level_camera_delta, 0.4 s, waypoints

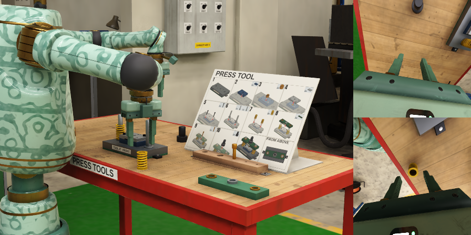R -104 355 1573, -2 100 0, 88 2 47, 58. L -82 280 2032, -1 100 -1, -73 -1 -69, 46. Base. Camera 439, 0 18 98, 100 0 0

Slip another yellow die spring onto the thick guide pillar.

R500500500 L516500529501500499500 B500500500
